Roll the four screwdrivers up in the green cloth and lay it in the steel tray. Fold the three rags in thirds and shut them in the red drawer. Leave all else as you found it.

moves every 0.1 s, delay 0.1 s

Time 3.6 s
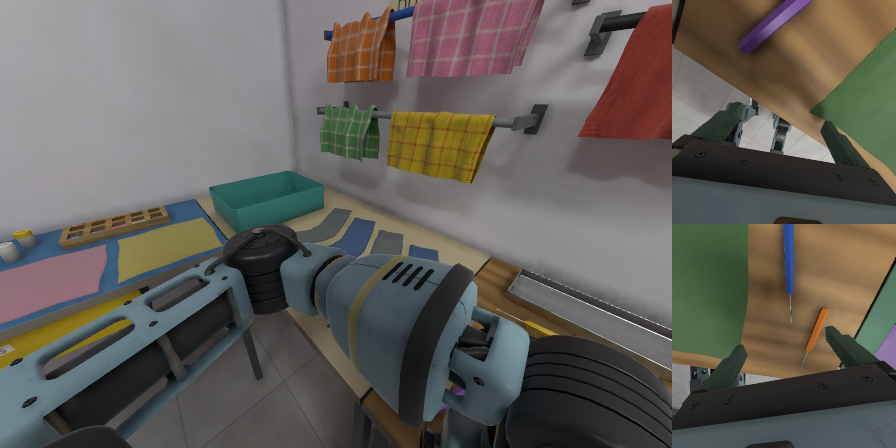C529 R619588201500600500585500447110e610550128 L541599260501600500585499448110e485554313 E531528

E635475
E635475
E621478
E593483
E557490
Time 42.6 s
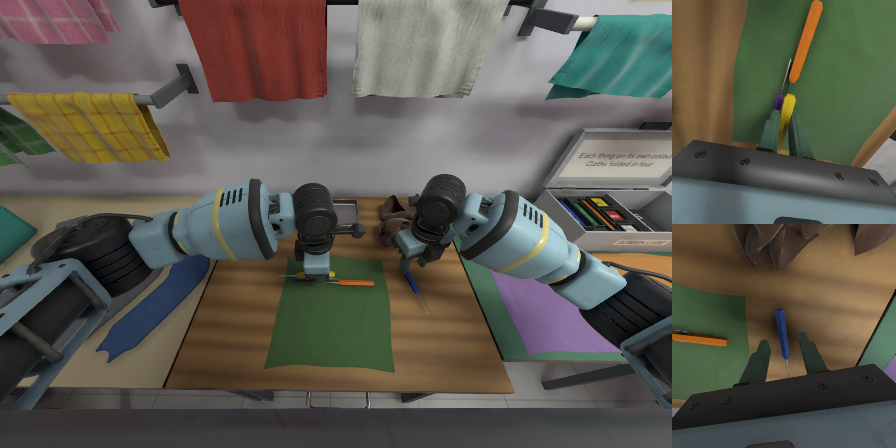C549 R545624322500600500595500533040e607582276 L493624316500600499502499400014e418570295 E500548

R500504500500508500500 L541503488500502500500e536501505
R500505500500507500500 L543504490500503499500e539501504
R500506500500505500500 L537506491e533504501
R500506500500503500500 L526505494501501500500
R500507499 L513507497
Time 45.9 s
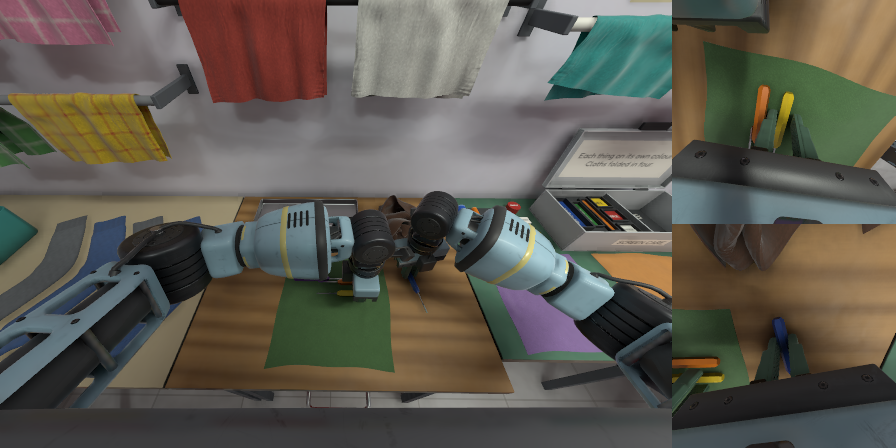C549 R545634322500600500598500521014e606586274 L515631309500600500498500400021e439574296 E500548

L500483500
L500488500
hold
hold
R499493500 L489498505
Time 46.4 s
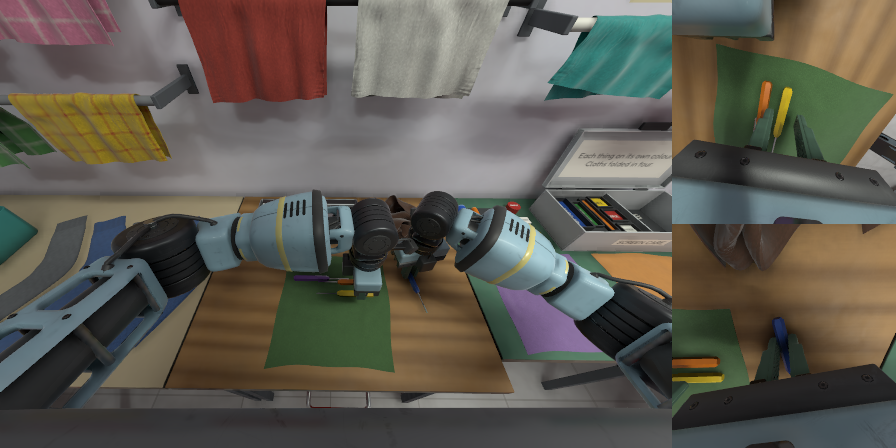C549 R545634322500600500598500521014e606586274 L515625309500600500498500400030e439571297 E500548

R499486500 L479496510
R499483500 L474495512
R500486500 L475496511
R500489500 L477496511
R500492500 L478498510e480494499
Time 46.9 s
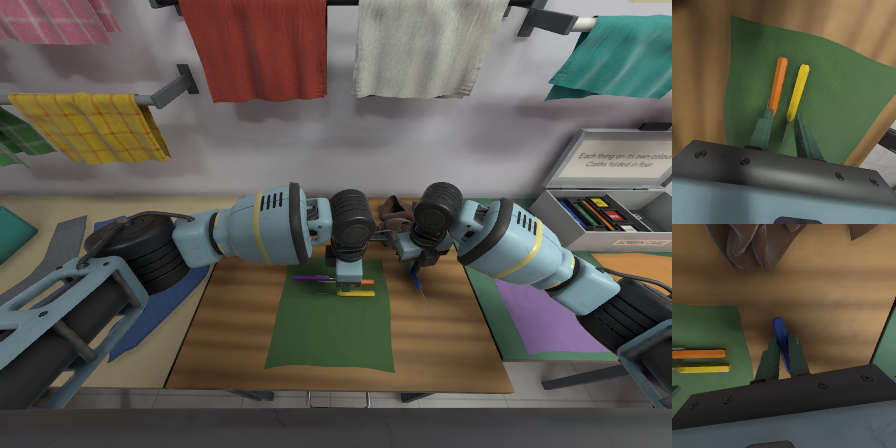C549 R545628322500600500598500521014e606584275 L505623314500600500498500400030e430570297 E500548

R499495500500499500500 L478499509
R498497499500498500500 L478500508
R496499498500496500500 L479500507
R494499498500493500500 L480500507
R492499498500491500500 L480500507
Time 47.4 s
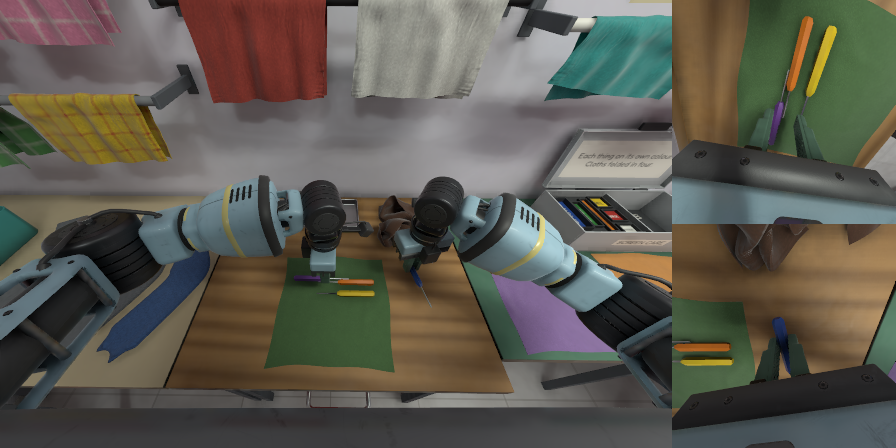C549 R544626322500600500597500525014e606583276 L492623319500600500498500400030e418568296 E500548

R491499497500489500500 L480501507
R489500496500488500500 L480501506
R487500496500486500500 L481500506
R485499496500485500500 L481500506
R485499496499484500500 L481500506
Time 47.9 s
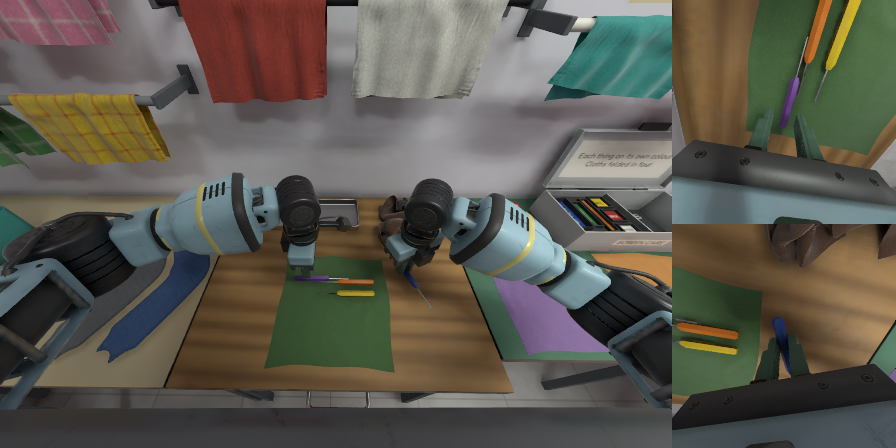C549 R538625320500600500590500544014e603583278 L483623323500600500498500400030e411568294 E500548

R483500495499483500500 L481500506
R482500495500483500500 L482500506
R481499495500483500500 L482500505
R480499495500482501500 L482500505
R480500495500482500500 L482500505
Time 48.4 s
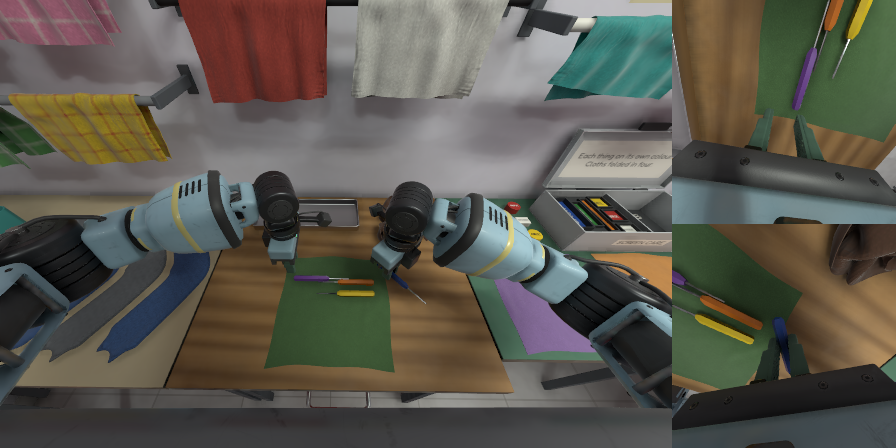C549 R528625317500600500570500572014e596583282 L472623326500600500498500400030e403567291 E500548

R479500495500483500500 L483500505e488495496
R478500496500484500500 L483500504
R478500496499484500500e484496509 L483500504
R478500497499485500500e484495509 L484500504
R477500497500486501500 L484500504
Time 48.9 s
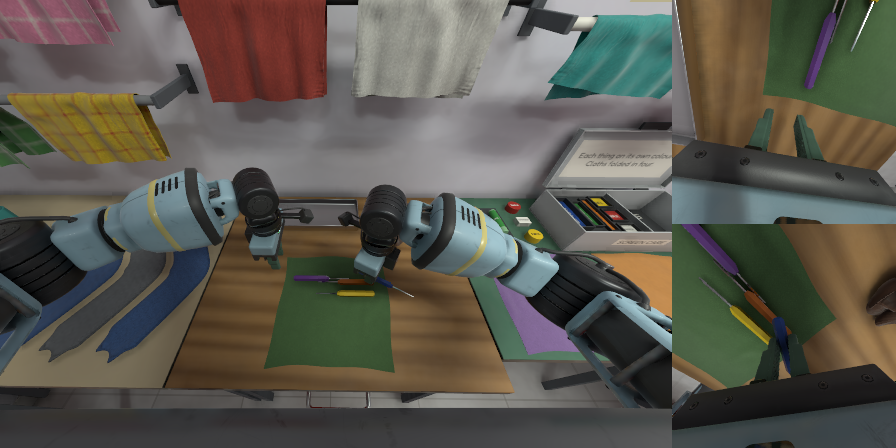C549 R518625315500600500547500588014e589582286 L464623328500600500498500400030e397565289 E500548

R472500497500487501500 L483500504499500500500
R466501496500486500500 L482500504
R459502496500486500500 L481500504500500500500
R455503497500486500500 L481500504
R455504498500486500500 L483500503
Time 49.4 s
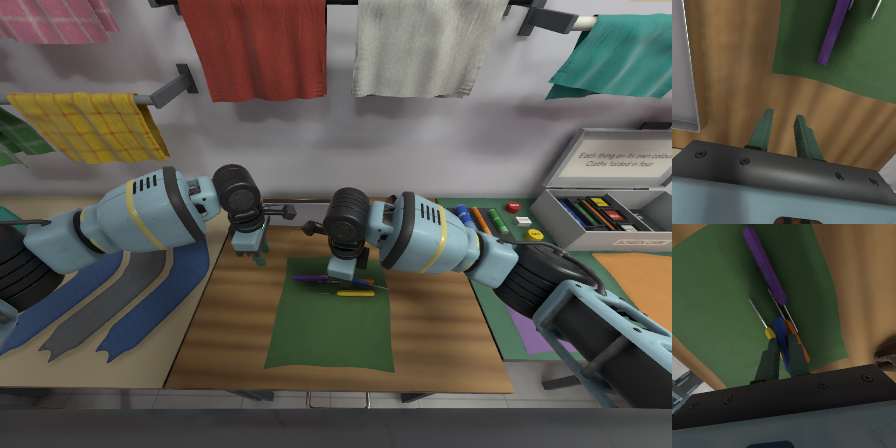C549 R501625313500600500522500598014e575581290 L454622331500600500498500400030e392565285 E500548

R458504498500488500500 L485500503
R467505498500491501500 L489500502
R478505499501494501500 L493500501
R490506500 L497500501
R497507500
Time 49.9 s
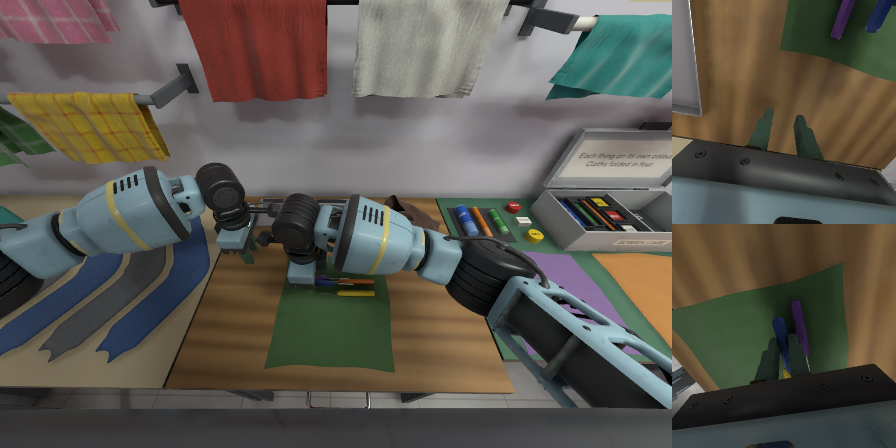C549 R482627312500600500503500600014e557580292 L447622332500600500498500400030e388564283 E500548

R500508500 L500500500
R501509500
R501510500
R500510500
R500506500
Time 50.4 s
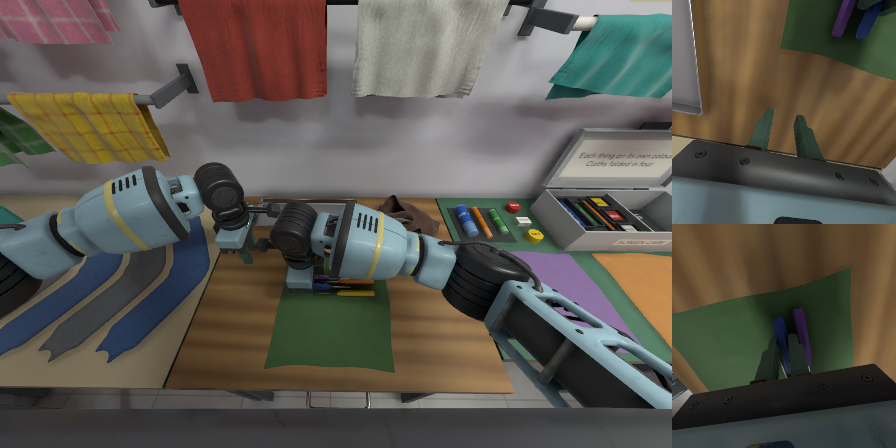C549 R481632312500600500502500600014e557582291 L447622332500600500498500400030e388564283 E500548

hold
hold
R500500499499500500510
R500500499499500500507
R500500499
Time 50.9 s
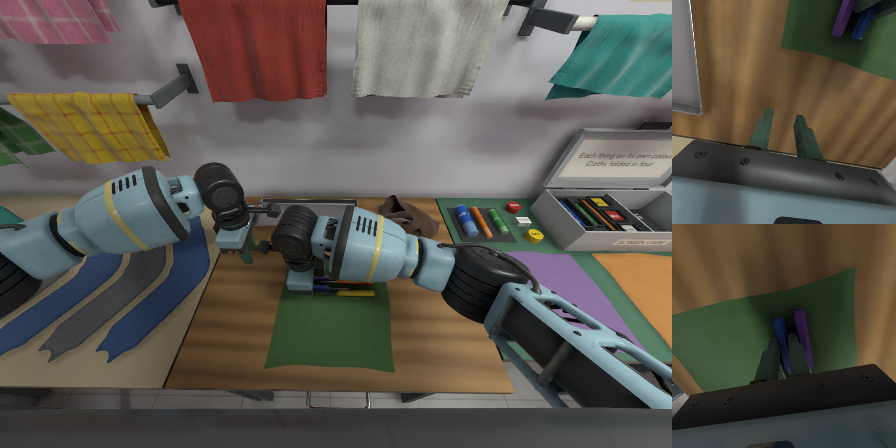C549 R481633312500600500502500600021e556583290 L447622332500600500498500400030e388564283 E500548

R500499499
R500495499
R500490500
R500486500e500490504
R501486501501500500504 L501500500
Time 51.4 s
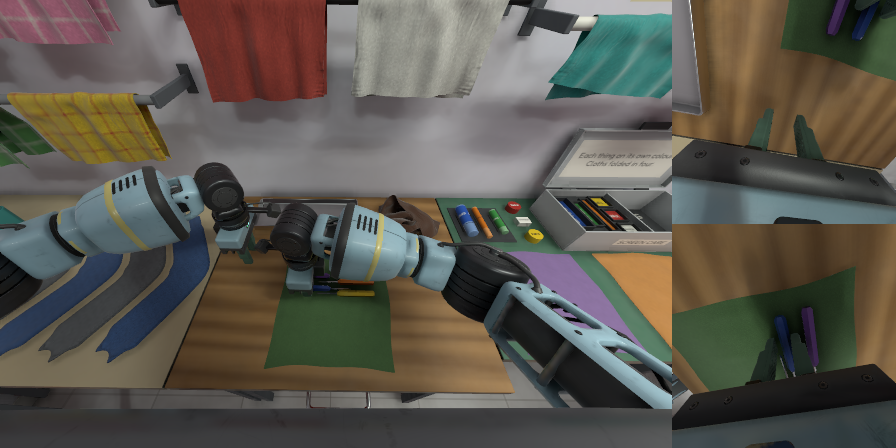C549 R481630311500600500502500600021e557581291 L447622332500600500498500400030e388564283 E500548

R508490507 L504501500
R517494513500500500506 L508502500
R529495521 L515501500
R537496526499500500503 L521501500
R540498525 L524502500
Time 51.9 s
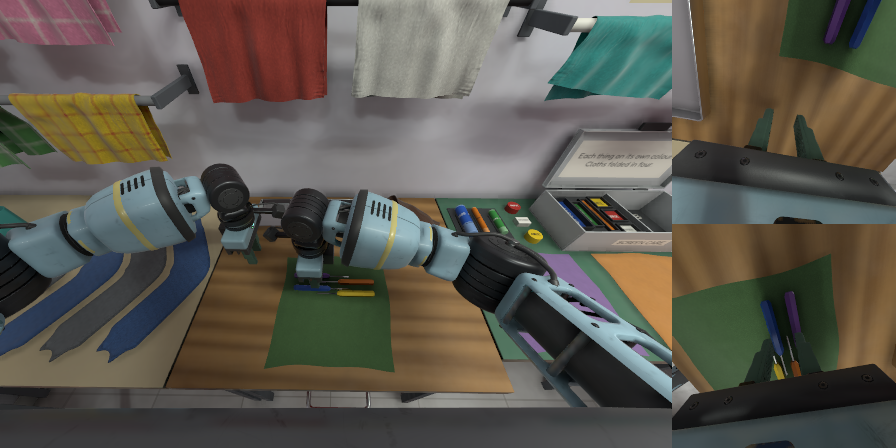C549 R488627317500600500502500600031e563579293 L451623332500600500498500400030e390565284 E500548

R537499521500500500500 L525503500
R531500513 L527504500e519501511
R526501508 L528505500500500500503
R523504505 L530506500
R521506504 L533508499
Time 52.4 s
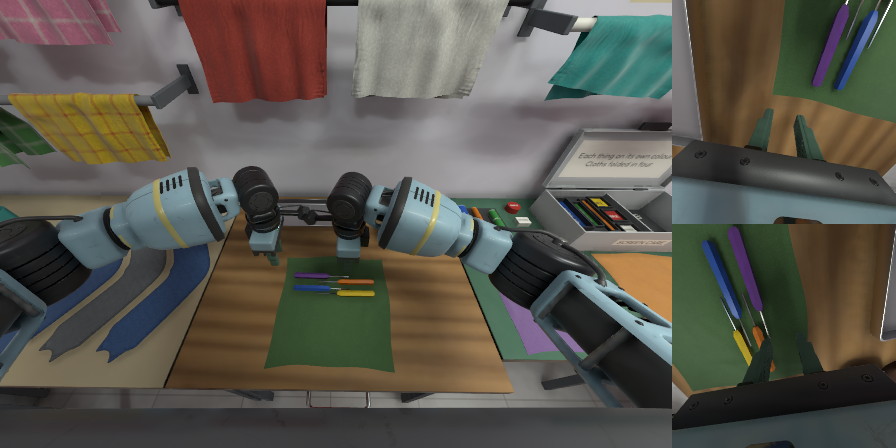C549 R506626326500600500502500600034e576577292 L464625332500600500498500400033e400566290 E500548

R519508502 L536509499
R517508501 L535509499
R510505500 L523505499
hold
R499500500
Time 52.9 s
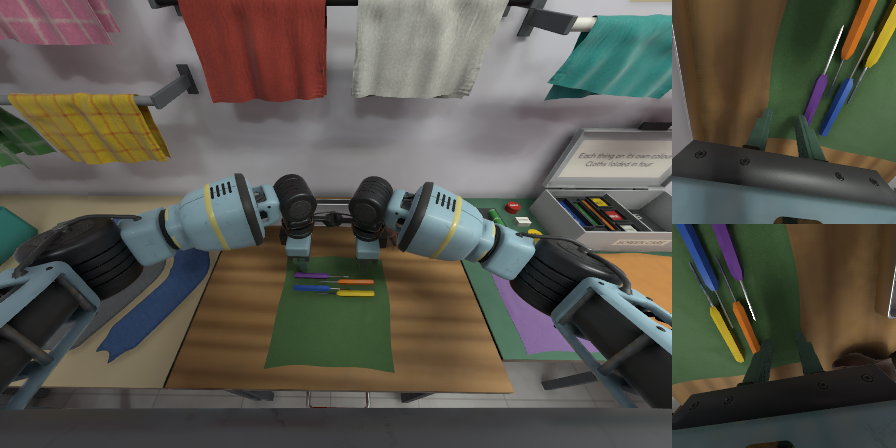C549 R515630327500600500502500600034e584579289 L481629331500600500498500400033e414570294 E500548

hold
R500501501500500500497 L500501500500500500497
R501503501 L501503501
R500506501 L500506501500500500496
R500507501 L500507501
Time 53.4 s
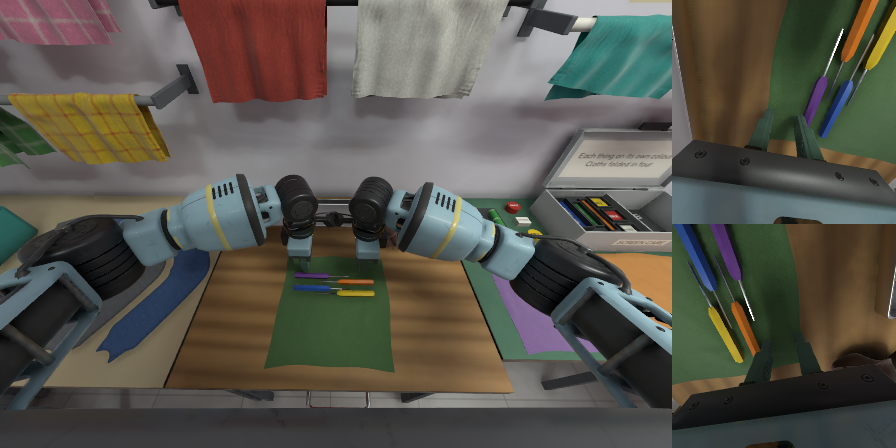C549 R515631328500600500502500600031e584579289 L481630332500600500498500400029e414570294 E500548

R500507501 L500507501
R500506500 L500506500
R500505500 L500505500
R500504500 L500505500
R500504500 L500504500
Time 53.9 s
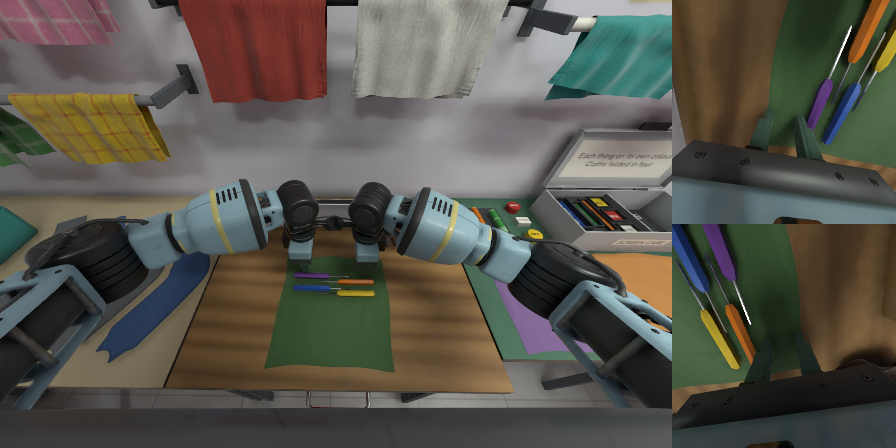C549 R515634328500600500502500600031e583580289 L481633332500600500498500400029e415572294 E500548

R500503500
hold
R500502500500500500497
hold
hold
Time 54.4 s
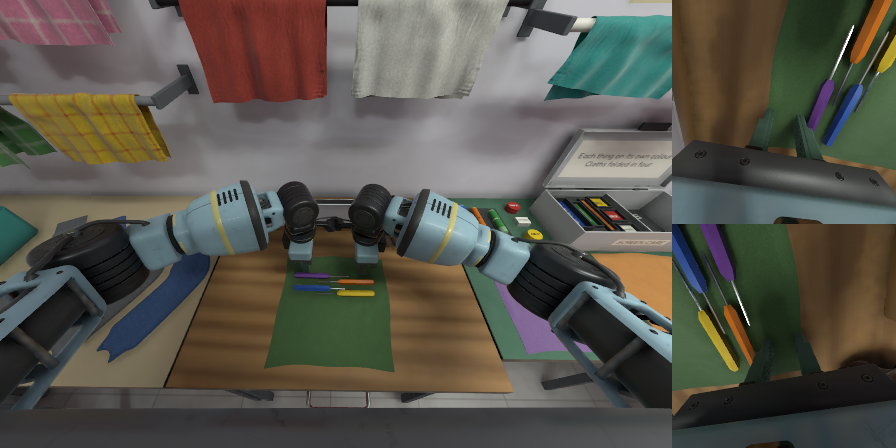C549 R515634328500600501502500600028e583581289 L481633332500600500498500400029e415572294 E500548

hold
hold
R500502499499500500496 L500503499500500500495
R500502498499500500490 L500503498500500500490
R501502498500500500496 L499503497
R501502498500500500497 L499502497499500500497
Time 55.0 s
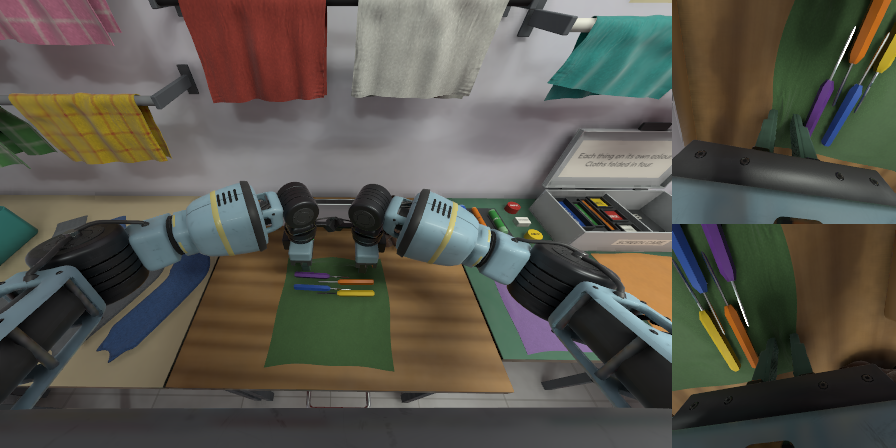C549 R515634328500600500502500600018e583581289 L482633332500600501498501400019e415572294 E500548

R501502498 L499502497
R500502497499500499497 L500503497499500500496
R500502497
R500502497500500500497 L499502497500500500497
R501502497 L499502497
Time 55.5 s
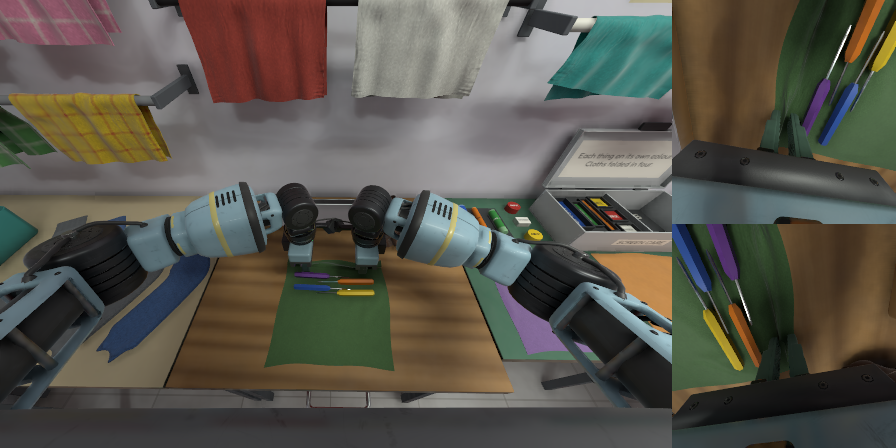C549 R515634327500600500502500600012e584581289 L481633331501600500498500400012e414572293 E500548

R501502497499500500495 L500503497499500501495
R500502497 L500502497e500497501
Re501497501 L500502497
L499503498500500500500
hold
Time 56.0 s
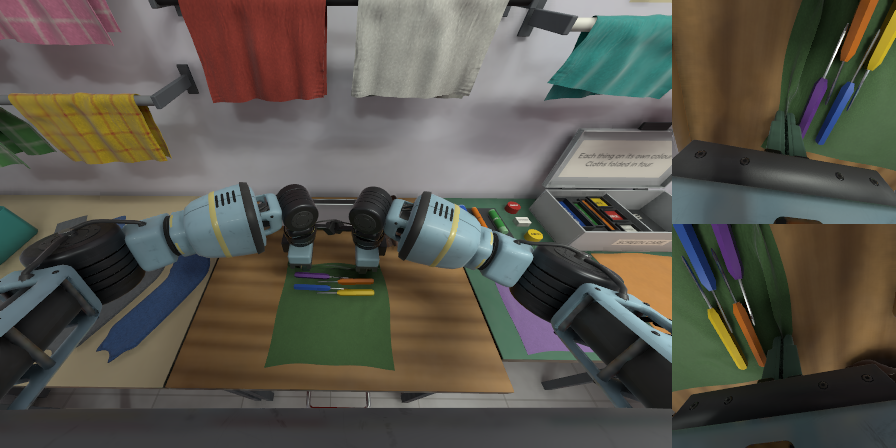C549 R515634326499600500502500600002e584581288 L481633329500600500498500400002e414571294 E500548

hold
R501502499
hold
hold
R500499499502500499500 L499499499502500500500
R500495498504500499500 L500496498504500500500
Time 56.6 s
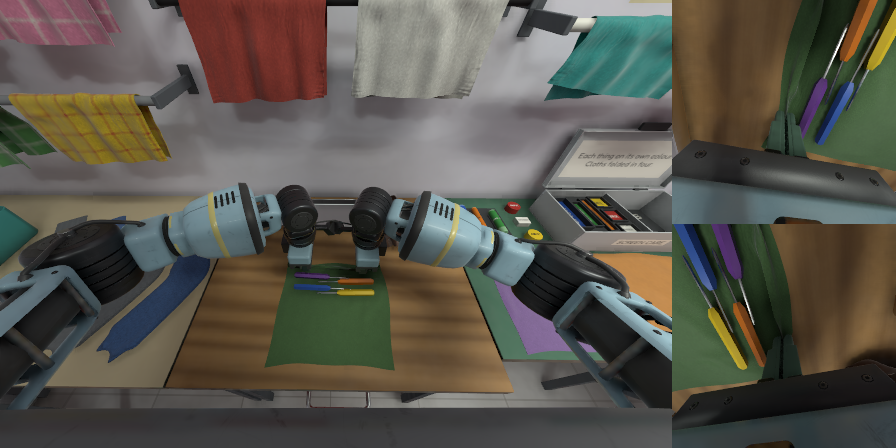C549 R515634326500600500502500600002e585580289 L481633329500600501498501400002e413572293 E500548

R501493498506500500500 L500493499505500500500
R501492498506500500500 L500492498506500500500
R500494497507500500500 L499493498507500500500
R500494497507500500500 L499494498507500501500
R500495496507500499500 L500495497507500501500
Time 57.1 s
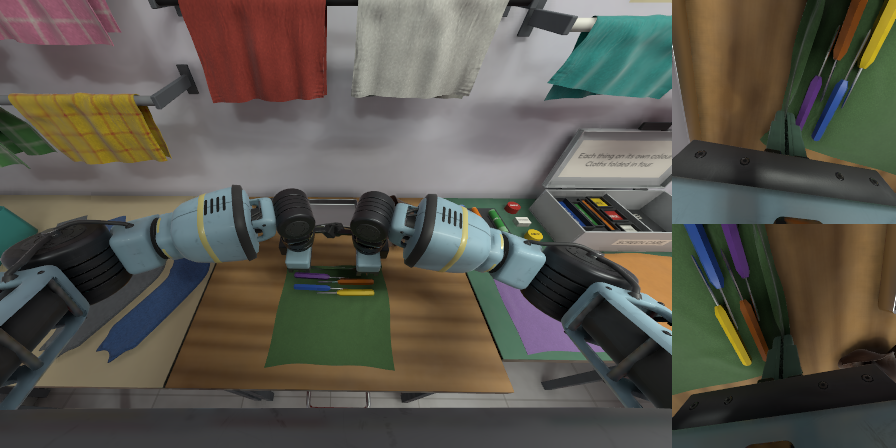C549 R515631324500599512502488599002e587580288 L481630328501599512499512401002e410570293 E500548

R501494496508500499500 L500495496508500500500
R500494495509500500500 L500494495509500500500
R500494493510500500500 L500494494510500500500
R500495492510500499500 L500495494510500500500
R500496492510500499500 L500496493510500500500
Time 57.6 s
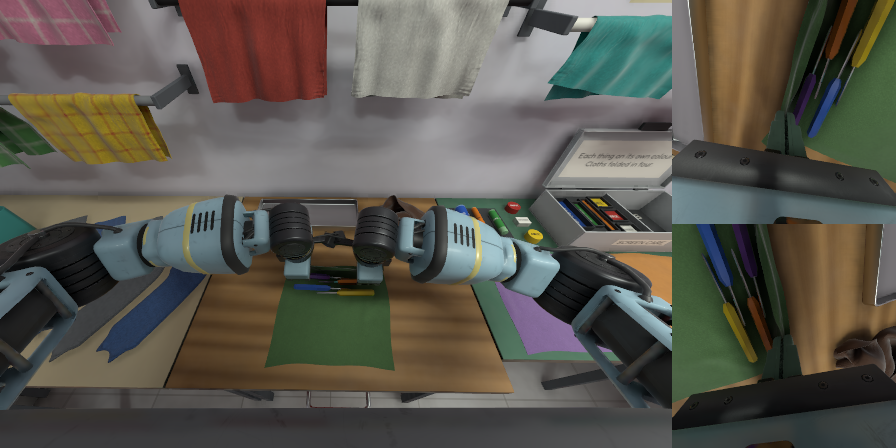C549 R515627321500596528502472596002e591580287 L481627326501596528499528404002e407570292 E500548

R500497493511500500500 L500497492511500500500
R501498493511500500500 L500498492511500500500
R501500492510500499500 L500499493510500500500
R500501492510500499500 L500500493510500500500
R500501492511500500500 L499501493510500501500
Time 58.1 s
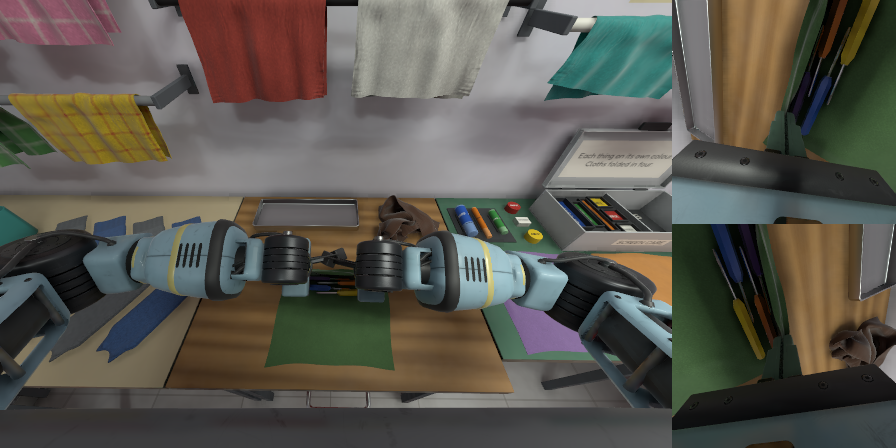C549 R515626316501588548502452588002e593582284 L481626321501588548499548412002e404572290 E500548

R500501492511500500500 L500500492511500501500
R501501493510500499500 L501501492511500500500
R500501492510500499500 L500501492511500500500e501504499
R500502492511500500500 L499502492511500500500
R500503492511500500500 L500502492511500500500
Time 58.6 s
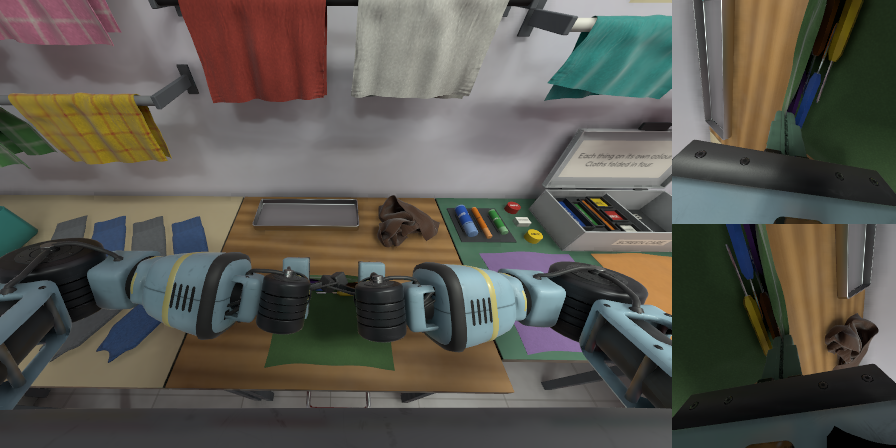C549 R515627312501577564502436577002e593585282 L481626317501576565499565424002e405575289 E500548

R500503492511500499500 L500503491510500500500
R500503492511500499500 L500503492510500500500
R500503495 L500502495507500500500
R500501498502500500500
hold
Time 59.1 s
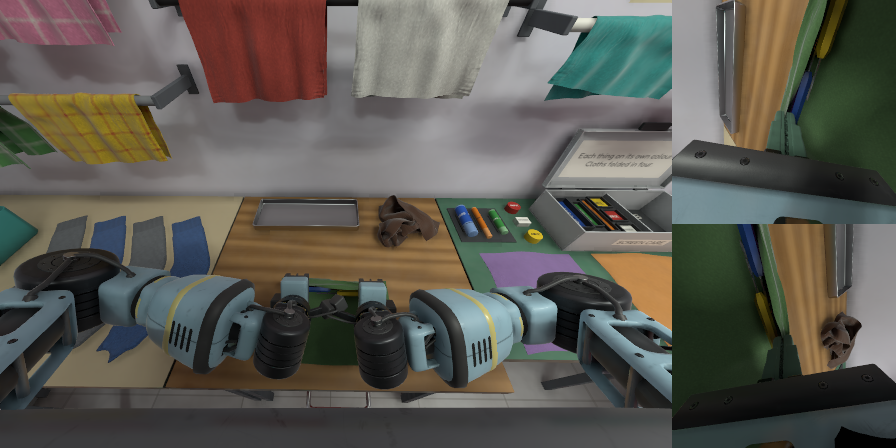C549 R515628309501567574502426567002e592589281 L481627314501567575499575433002e406579288 E500548

hold
hold
R500501497 L500500497
R501501495 L500501495
R501502494 L500502494
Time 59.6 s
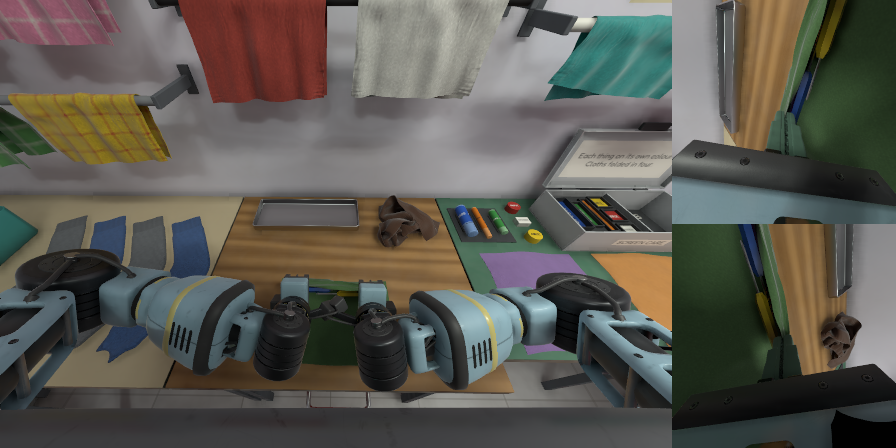C549 R515628308501567574502426567002e592589281 L481627313501567574499574433002e406579288 E500548

R500501495500500500505 L500501495500500500505
R500501496 L500500496
R500501498500500500506e499498502 L500500498500500500506
R500501499 L500501499
R500500499500500500503 L500501499500500500503
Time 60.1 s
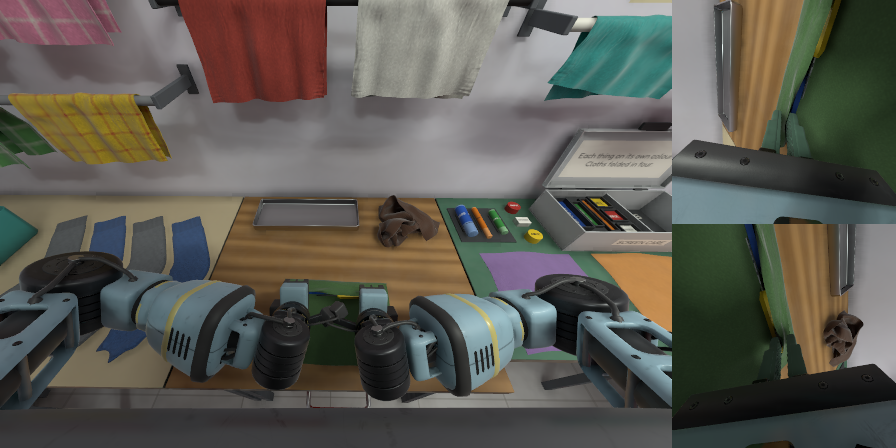C549 R515629306501567574502426567010e592589281 L481628311501567574499574433009e406580287 E500548

R500500498 L500500498
R500500498 L500500498
R500501497499500500500 L500501497499500500500
R500502496498500500500 L500502496498500501500
R500503495497500500500 L500502496496500501500
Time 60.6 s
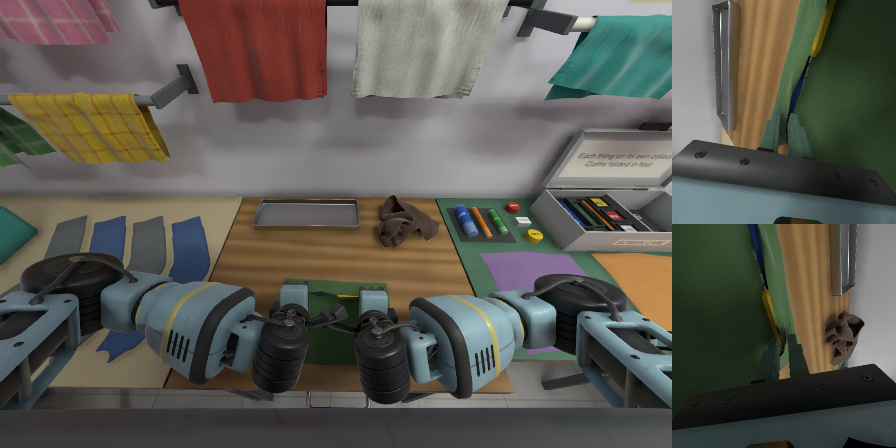C549 R515629305501568573502427568013e592589280 L481628310501568573499573432012e407581287 E500548

R500503495495500500500 L500503495495500500500
R500502494494500500500 L500503494494500500500
R499502494494500500500 L500503493494500500500
R500502493494500500500 L500502493494500500500
R500502492493500500500 L500501492493500500500
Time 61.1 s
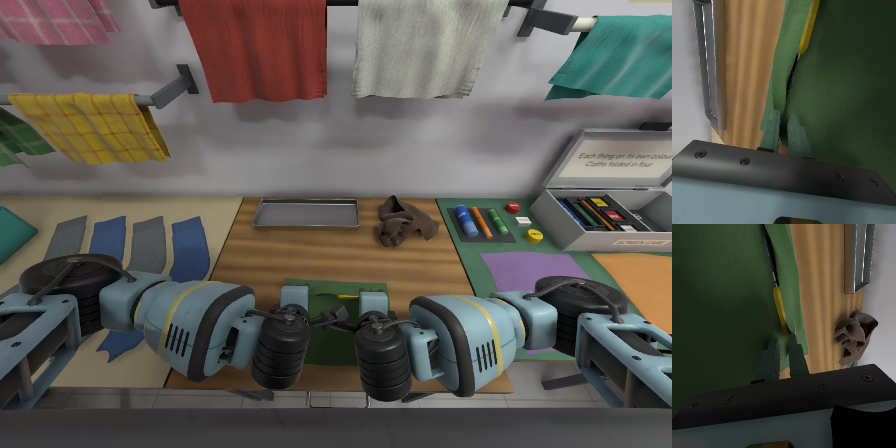C549 R515630302501574567502433574013e592590280 L481630307500574567498567426012e406581287 E500548

R500501492493500500500 L500501491493500500500e498496502
R500501492492500500500 L500502492492500500500
R500501493492500500500 L500501494492500500500
R500501495491500500503 L500500496491500500503
R500499498490500501500 L500498498490500500500
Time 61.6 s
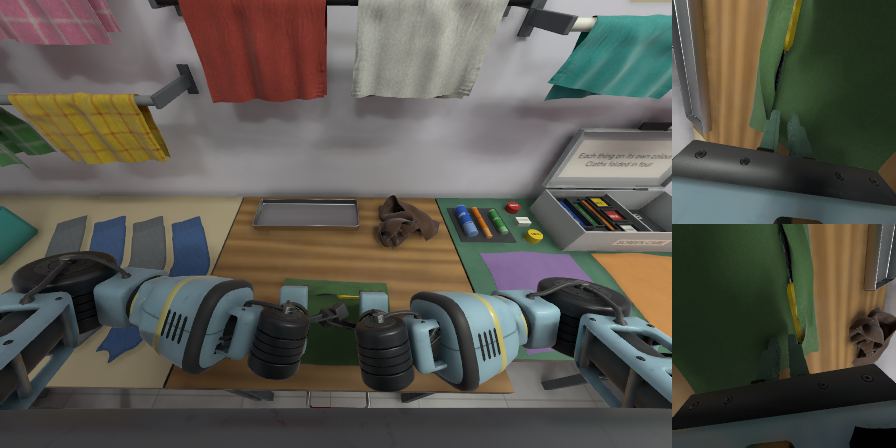C549 R515631298501583556501444583013e592590280 L481630303500583556498556417014e406580287 E500548

R500496500489500501503 L500496501489500500503
R500493502488500500500 L500494502488500500500
R500490504487501500505 L499491503487500500506
R499489504487501500500e499488508 L499489504487500500500
R499488504486500500506e500484510 L500489505486500500505
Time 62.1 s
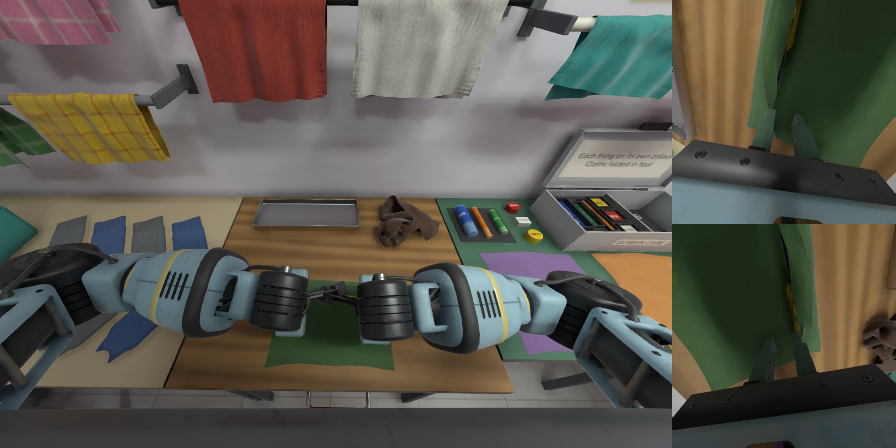C549 R515627299500593536502464593024e593588281 L481627303500593536498536407024e404576288 E500548

R500489505486500500500e500486509 L500490505486500500500
R500491505487500501506e499490507 L500492505487500500506
R499493505487500501500e500487507 L501493506488500500500
R500495506488500501507e499484508 L501495506488500500507
R500495509488500500500e498487507 L500496508488500500500
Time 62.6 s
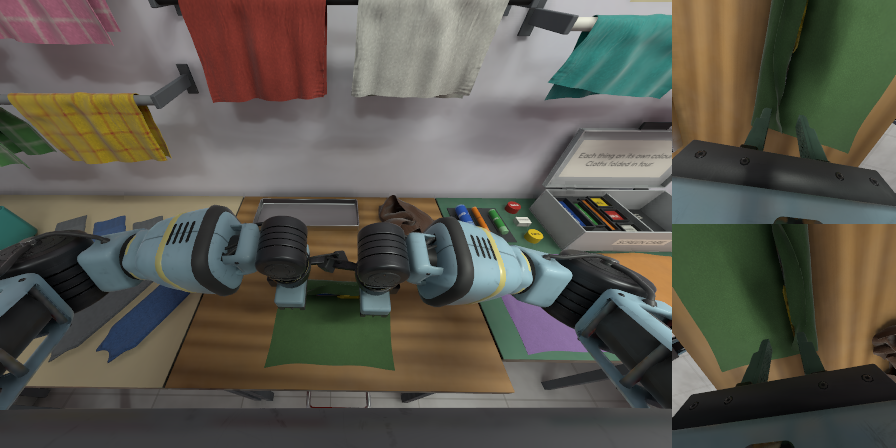C549 R515623301500599512502488599042e592581285 L481622306500599513498513401042e404572290 E500548

R500497509488500500508e496493505 L499497509488500500509
R500496510488500500500 L500496511488500500500
R500497511489500500509 L500498511488500500508
R500498512489500501500e494491506 L500498512489499500500
R500499512490500501500e495487507 L500499512490499500500
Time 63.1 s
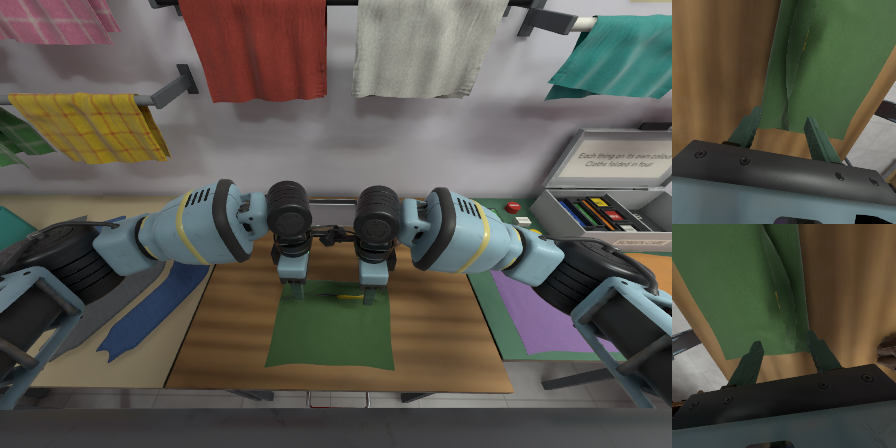C549 R515621307500600490501510600060e590576288 L481620312500599490498490401059e408570292 E500548

R500499508494501500500e496490505 L500500507494500500500
L500500502
R500500499500500500500
hold
R499500501500500500481 L499500501501500500481
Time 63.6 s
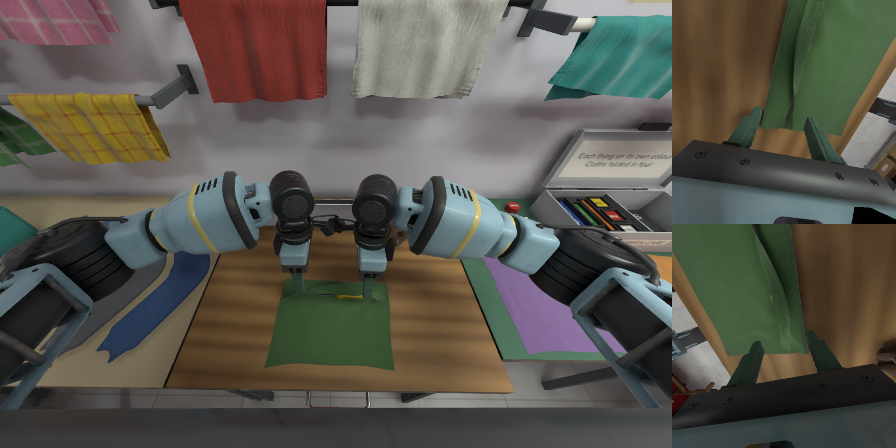C549 R515621309500598483502517598060e588573291 L481620314500598483498483402059e411570293 E500548

R490501505503500500500 L493501504503500500500
R481501508506500500464 L487501506506500500465
R478502509507500500500 L485502506507500500500
R480502508507500500460 L486502505506500500482
R482503507506500500460 L488503504506500500500
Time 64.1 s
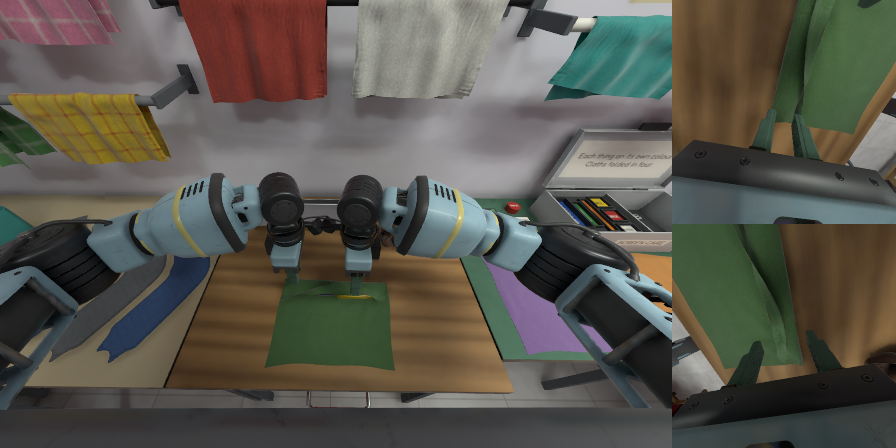C549 R508622312500600490502510600060e583573292 L476621317500600491498491400017e406570292 E500548

R484504507505500500460 L490503504505500500495
R487504505505500500465 L491504503504500500500
R489504504504500500473 L492505502503500500495
R493505503503500500500 L495506501503500500500
R495506502 L497506501
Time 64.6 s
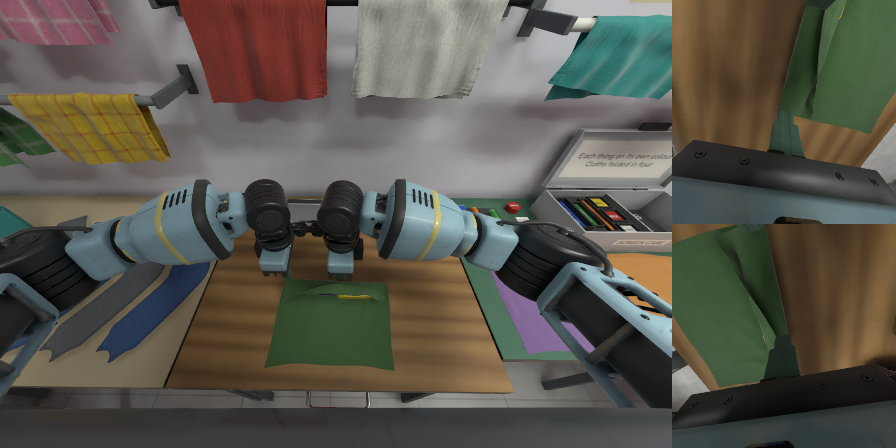C549 R500624315500600499502501600000e576573294 L471623318500600499498499400000e401570289 E500548

R498509500 L498508500
R500512499 L499511499
R501512499 L500512497
R500509499 L501509497e499501500
R500505496 L501505495
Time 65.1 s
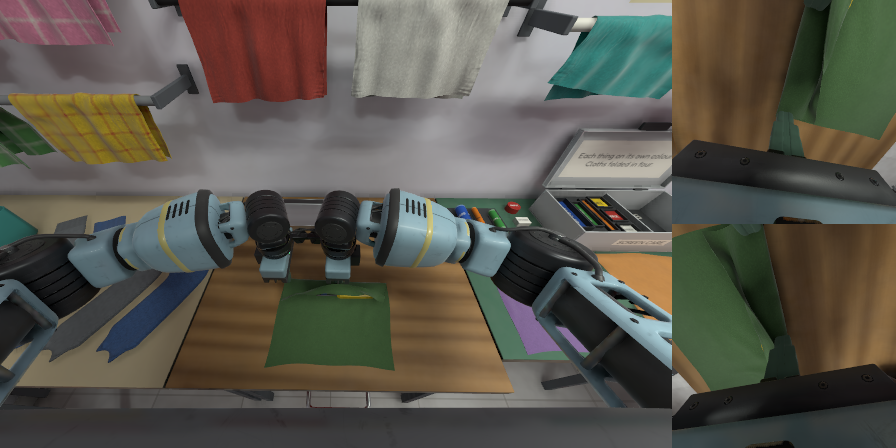C549 R500629315500600500502500600000e575575293 L471628318500600500498500400000e400572288 E500548

R500502494 L500502494
R501500491 L501500492
R502501489e504499499 L501500490
R502500488 L502499489
R502499488 L503499489
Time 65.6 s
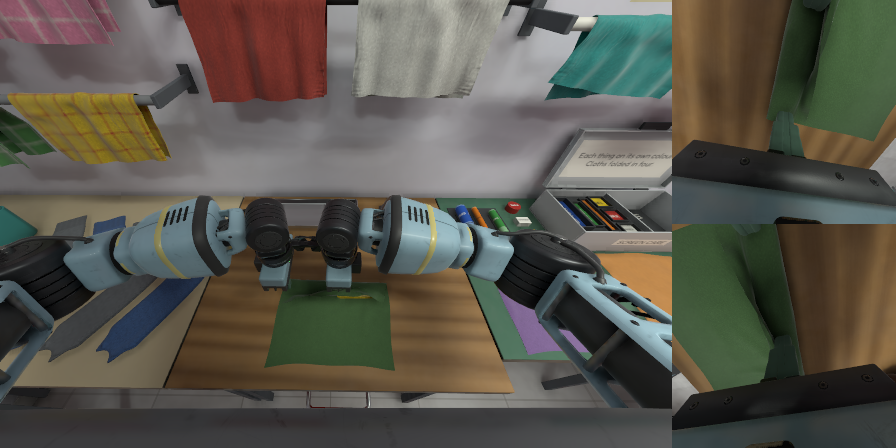C549 R500630311500600500502500600000e576577292 L471629313500600500498500400000e399572287 E500548

R503501488 L503501489
R504501491 L504501491
R508500494500500499500 L508500494
R512499496 L512500495
R516500497 L515500496
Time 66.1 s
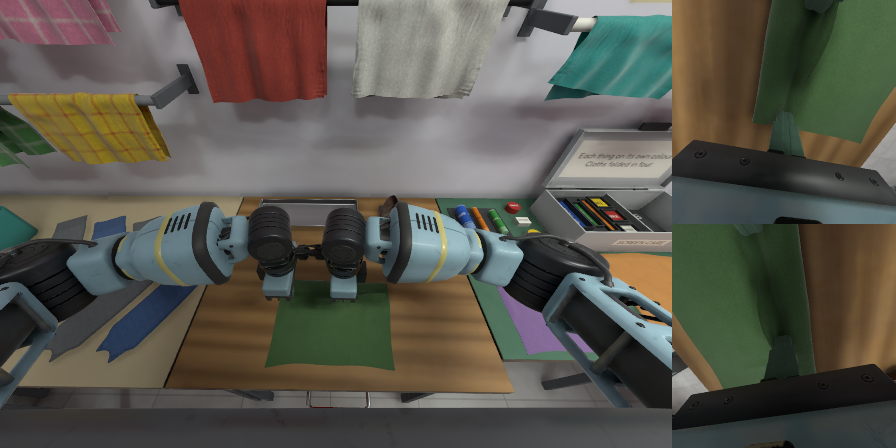C549 R503630306500600500502500600000e579577291 L474629309500600500498500400000e400573287 E500548

R518500497 L518500497
R519500498 L520500499
R520500499 L520500499
R521501499 L521500499
R522501498 L522500500
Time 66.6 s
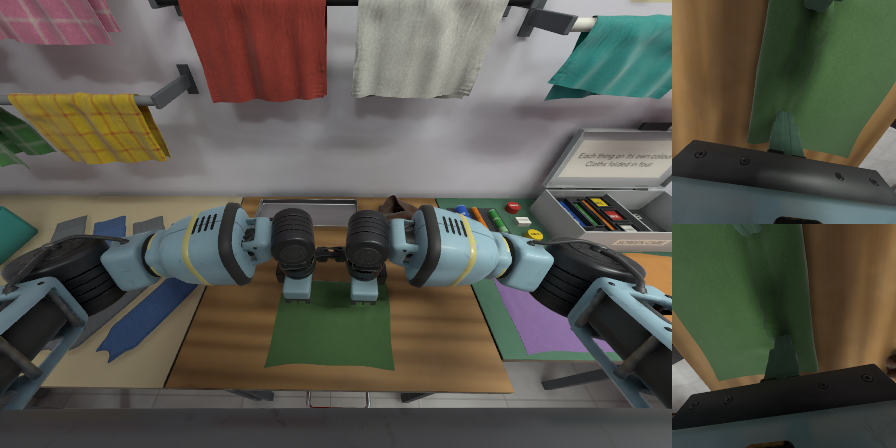C549 R513630305500600500502500600000e588577289 L484629308500600500498500400000e408575290 E500548

R522501498 L522500500
R522501499 L522500500
R519500499 L520500499
R516500499 L517500499
R512500499 L512500499
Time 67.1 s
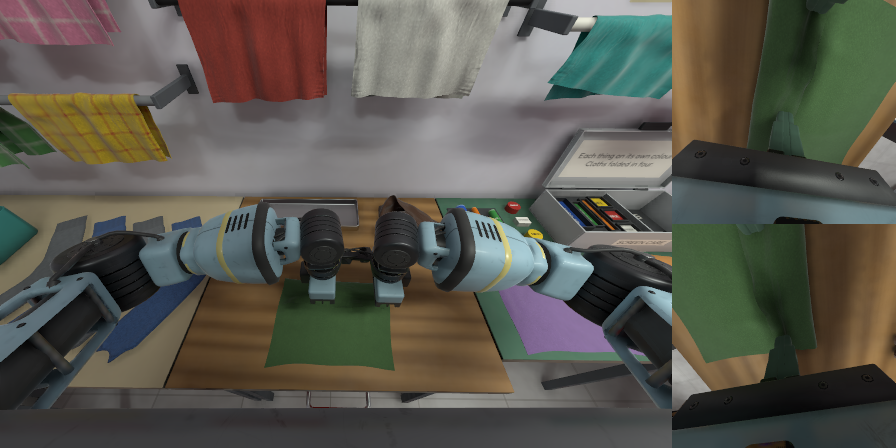C549 R524630304500600500502500600000e599576284 L495629307500600499498499400000e419576293 E500548

R508500498 L507499499
R502496496 L502496496
R498491493 L497492493
R495485490e499492504 L491487489
R493483488 L489484487
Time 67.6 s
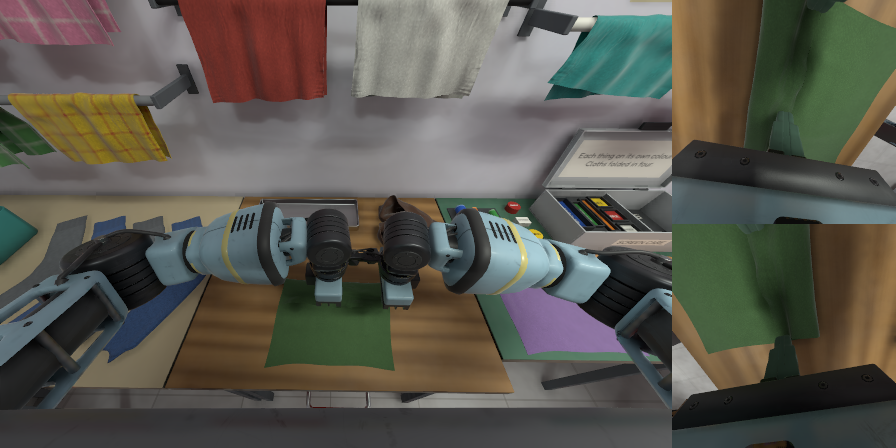C549 R526628302500600500502500600000e602576283 L497626305500600500498500400000e421576294 E500548

R495488492 L493489491
hold
R500500500 L500500500
L500500500
R498500501500500500523 L498500501500500500522
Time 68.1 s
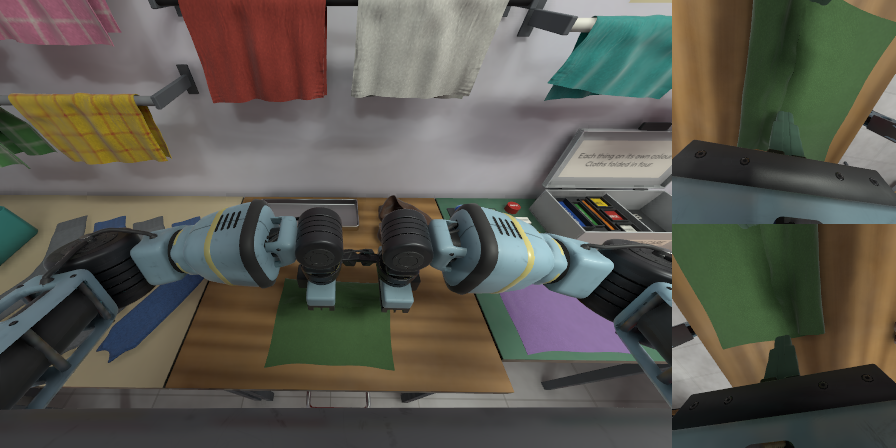C549 R524624299500600500502500600000e601573284 L494623302500600500498500400000e418575293 E500548

R492500507 L490500508
R486501513500500500536 L481501516500500500534e484493498
R484502516 L477502518
R485502515500500500520 L479502517500500500517
R488502512 L484503514
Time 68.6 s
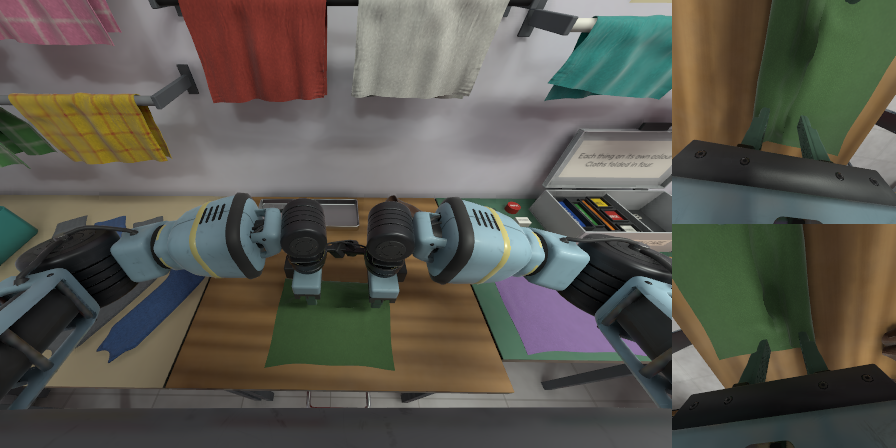C549 R519624304500600500502500600048e596574287 L487623308500600500498500400047e412573293 E500548

R490503510500500501505 L487503511500500500504
R493504508 L490504508
R496504506 L494504506
R498506503 L497506504
R500508502 L499508502
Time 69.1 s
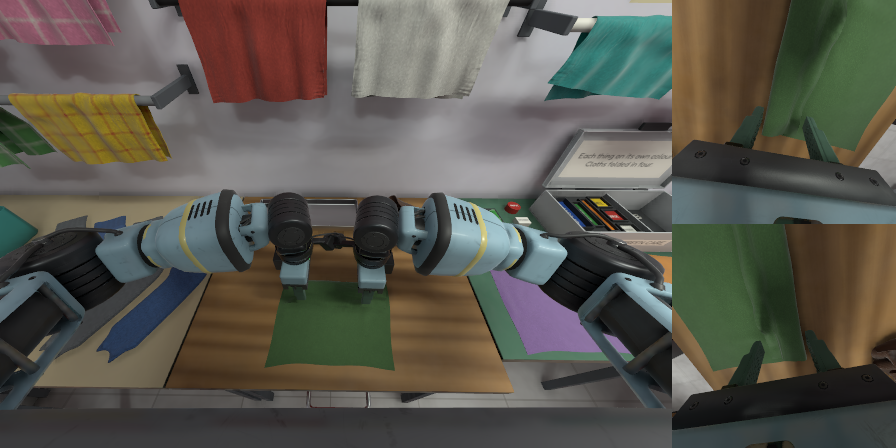C549 R515626309500600500502500600059e591574289 L481626313500600499498499400056e407573291 E500548

R500509501 L500509501
R500510501 L500509501
R500509501 L500509500
R500507500 L501508500
R500506500 L501507500
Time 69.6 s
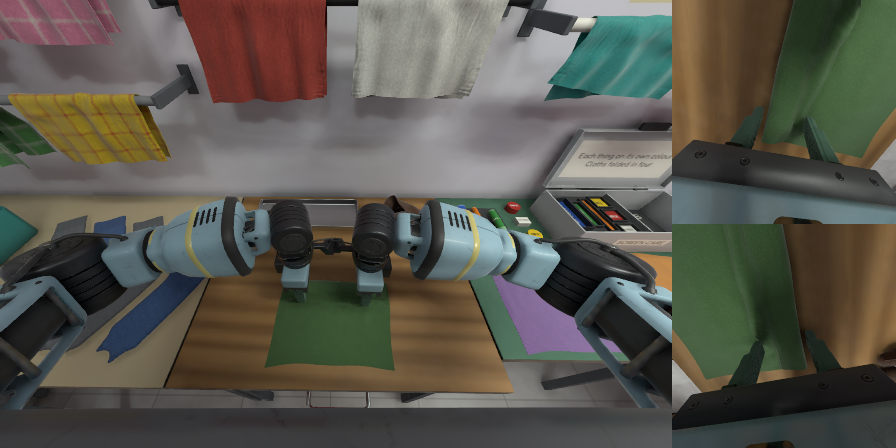C549 R515631310500600500502500600059e590576288 L481630313500600499498499400056e408574290 E500548

R500507500 L500506500
R500506500 L500505500
R500505500 L500504500
L500503500
hold
